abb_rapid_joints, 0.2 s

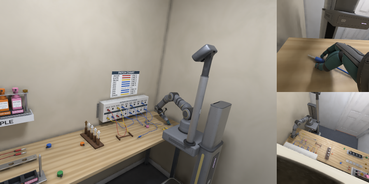R joints 18 68 1 70 -19 89 -146, 373 -195 12, -29 -50 -82, -86 51 0, 15, tips 14 20 104, 13 58 105, 5 36 62. Torso joints 578. Base. Camera -524 1197 777, 69 -67 -26, -67 -74 11
MoveAbsJ [18.3,67.9,1.0,70.2,-19.1,88.6,-145.8], vmax, fine, tool0;
g_MoveTo 14.7;
Set_thumb [13.6,19.9,104.5];
Set_index [13.3,58.0,105.3];
Set_middle [4.8,36.4,62.0];
Set_torso [578.3];
Set_base [0.0,0.0,0.0];

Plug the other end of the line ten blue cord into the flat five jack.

MoveAbsJ [18.4,68.3,1.0,69.9,-19.1,88.5,-145.9], vmax, fine, tool0;
g_MoveTo 8.6;
Set_thumb [12.6,24.9,104.5];
Set_index [12.3,54.0,105.3];
Set_middle [4.7,36.4,62.0];
